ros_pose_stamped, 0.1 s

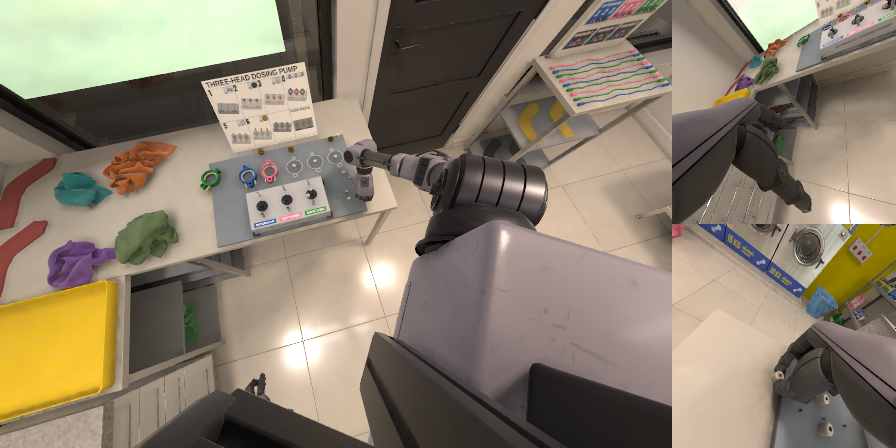R 191 -498 818, 0 0 -100, -41 91 0, 1, tips 14 35 125, 21 57 126, 5 44 67, -11 40 59, -27 38 54. L 250 240 1022, 0 0 -100, -94 34 0, 96, tips 15 12 123, 26 -105 124, 5 -106 125, -16 -106 122, -40 -102 103. Base. Camera 177 -49 1732, 10 -30 -95, -94 -33 0
right_pose: {position: {x: 0.1915, y: -0.4980, z: 0.8184}, orientation: {x: 0.210, y: -0.978, z: -0.001, w: 0.001}}
right_gripper: {position: 0.0006}
right_thumb: {thumb_x: 0.0138, thumb_y: 0.0347, thumb_z: 0.1245}
right_index: {index_x: 0.0213, index_y: 0.0568, index_z: 0.1259}
right_middle: {middle_x: 0.0050, middle_y: 0.0439, middle_z: 0.0669}
right_ring: {ring_x: -0.0115, ring_y: 0.0403, ring_z: 0.0589}
right_little: {little_x: -0.0271, little_y: 0.0376, little_z: 0.0542}
left_pose: {position: {x: 0.2497, y: 0.2401, z: 1.0223}, orientation: {x: -0.574, y: 0.819, z: 0.002, w: 0.000}}
left_gripper: {position: 0.0960}
left_thumb: {thumb_x: 0.0150, thumb_y: 0.0120, thumb_z: 0.1231}
left_index: {index_x: 0.0259, index_y: -0.1054, index_z: 0.1244}
left_middle: {middle_x: 0.0050, middle_y: -0.1062, middle_z: 0.1253}
left_ring: {ring_x: -0.0161, ring_y: -0.1063, ring_z: 0.1217}
left_little: {little_x: -0.0397, little_y: -0.1020, little_z: 0.1032}
base: {forward: 0.0000, left: 0.0000, turn_left: 0.000}

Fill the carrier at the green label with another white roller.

right_pose: {position: {x: 0.2024, y: -0.4931, z: 0.8354}, orientation: {x: 0.204, y: -0.979, z: -0.001, w: 0.001}}
right_gripper: {position: 0.0000}
right_thumb: {thumb_x: 0.0156, thumb_y: 0.0429, thumb_z: 0.1218}
right_index: {index_x: 0.0203, index_y: 0.0477, index_z: 0.1227}
right_middle: {middle_x: 0.0050, middle_y: 0.0439, middle_z: 0.0649}
right_ring: {ring_x: -0.0114, ring_y: 0.0407, ring_z: 0.0583}
right_little: {little_x: -0.0271, little_y: 0.0381, little_z: 0.0535}
left_pose: {position: {x: 0.2497, y: 0.2400, z: 1.0223}, orientation: {x: -0.574, y: 0.819, z: 0.002, w: 0.000}}
